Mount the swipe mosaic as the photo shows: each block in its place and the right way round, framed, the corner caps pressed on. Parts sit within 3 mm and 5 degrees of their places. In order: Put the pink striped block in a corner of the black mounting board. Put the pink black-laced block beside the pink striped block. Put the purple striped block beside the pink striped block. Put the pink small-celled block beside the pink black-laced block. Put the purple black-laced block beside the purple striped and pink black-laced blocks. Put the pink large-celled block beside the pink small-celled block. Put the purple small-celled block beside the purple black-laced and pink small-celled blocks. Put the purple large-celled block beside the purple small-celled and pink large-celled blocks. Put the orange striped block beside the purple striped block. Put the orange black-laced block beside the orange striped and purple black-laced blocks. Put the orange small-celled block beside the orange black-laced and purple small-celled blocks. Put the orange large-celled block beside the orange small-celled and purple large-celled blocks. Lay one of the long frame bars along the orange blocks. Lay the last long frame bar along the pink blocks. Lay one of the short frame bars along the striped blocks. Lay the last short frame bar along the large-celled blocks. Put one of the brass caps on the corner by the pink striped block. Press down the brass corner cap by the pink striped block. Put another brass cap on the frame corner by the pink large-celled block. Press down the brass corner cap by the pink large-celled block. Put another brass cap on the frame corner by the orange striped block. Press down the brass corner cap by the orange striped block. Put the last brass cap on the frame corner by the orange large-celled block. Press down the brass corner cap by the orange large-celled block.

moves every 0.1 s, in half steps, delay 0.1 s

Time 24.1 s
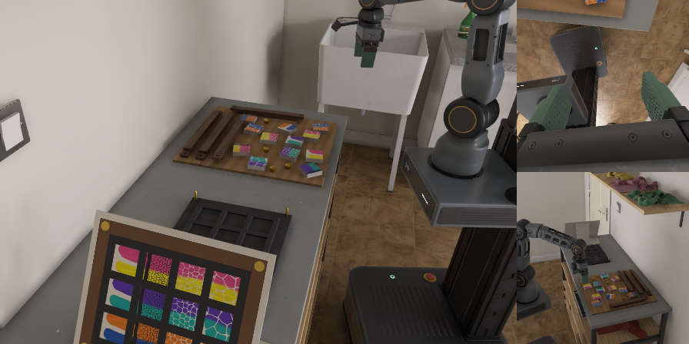C533 R588618606500600500498500600094e646552546

hold
B500500502
B500500508
B500500518
B500500527
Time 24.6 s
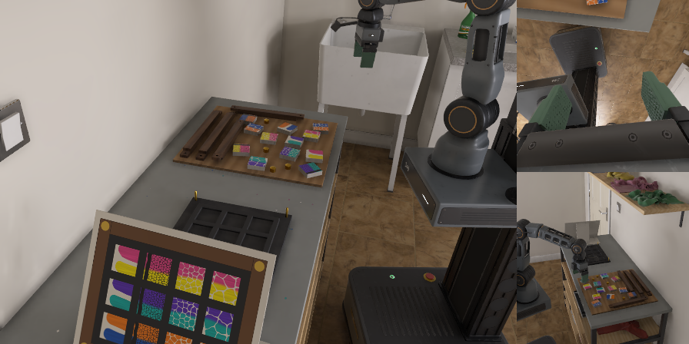C533 R587618605500600500497500600094e646552546

B500500535
B500500542
R498500498 B500500550
B500500557
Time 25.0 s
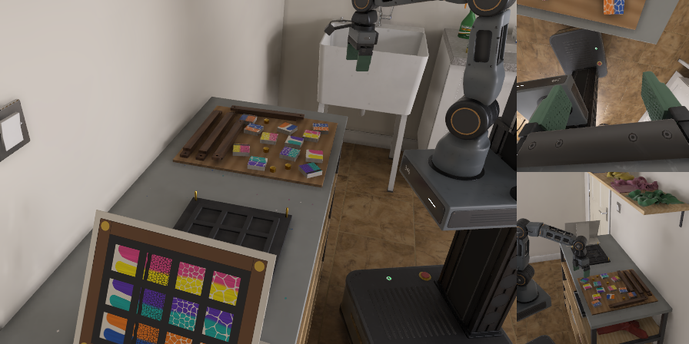C533 R581618595499600500486500599094e645552543

B500500563
B500500568
B500500572
B500500576
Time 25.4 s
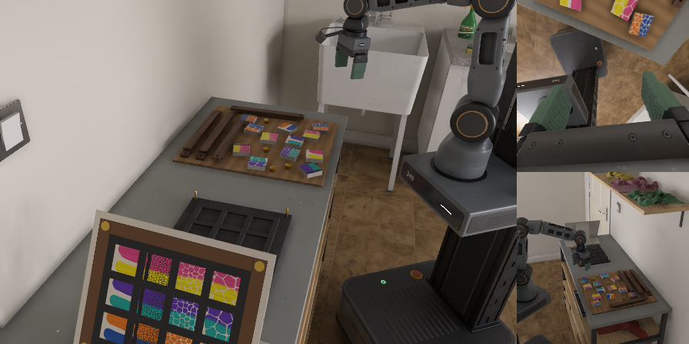C533 R571618577499600500467500594094e645552539

B500500580
B500500582
B500500582
B500500584
